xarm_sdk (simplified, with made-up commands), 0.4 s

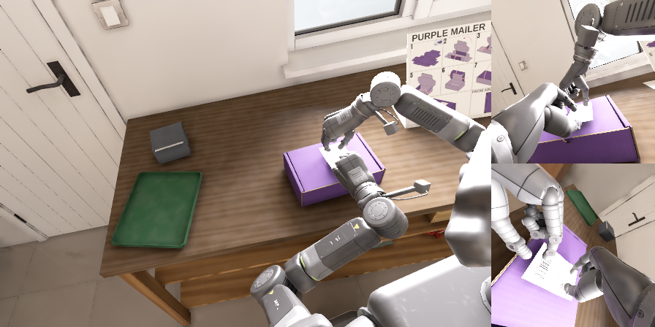R 559 -99 91, 15 -3 -99, 21 98 0, 11, tips 15 28 125, 15 65 126, 6 44 74, -10 40 66, -22 39 60. L 465 -92 112, 62 -30 -72, -78 -15 -61, 6, tips 15 -31 124, 16 -62 125, 6 -43 74, -10 -40 66, -21 -39 60. Base. Camera 37 274 770, 65 -12 -75, -33 -93 -14
right.set_servo_cartesian([559.5, -98.6, 90.5, 179.8, 8.6, 168.0])
right.set_gripper_position(95)
right.move_thumb(15.0, 28.4, 124.7)
right.move_index(15.1, 64.6, 125.7)
right.move_middle(6.1, 43.6, 74.1)
right.move_ring(-9.7, 40.4, 65.8)
right.move_little(-21.5, 39.1, 59.7)
left.set_servo_cartesian([464.8, -91.9, 111.5, -140.0, -19.0, -94.5])
left.set_gripper_position(56)
left.move_thumb(14.9, -31.3, 124.1)
left.move_index(15.9, -62.3, 125.2)
left.move_middle(6.2, -43.0, 74.0)
left.move_ring(-9.9, -40.1, 66.0)
left.move_little(-21.1, -38.7, 59.8)
base.move(0.0, 0.0, 0.0)

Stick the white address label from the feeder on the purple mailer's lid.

right.set_servo_cartesian([553.0, -97.7, 85.0, 180.5, 8.1, 168.0])
right.set_gripper_position(130)
right.move_thumb(17.7, 27.9, 124.9)
right.move_index(14.1, 71.0, 127.0)
right.move_middle(5.7, 43.6, 73.6)
right.move_little(-21.3, 38.9, 59.6)
left.set_servo_cartesian([471.1, -53.8, 130.0, -140.0, -19.1, -94.5])
left.set_gripper_position(281)
left.move_thumb(14.8, -14.1, 124.2)
left.move_index(14.8, -79.8, 125.2)
left.move_middle(6.1, -43.1, 73.7)
left.move_ring(-10.0, -40.2, 65.4)
left.move_little(-20.9, -38.7, 59.8)
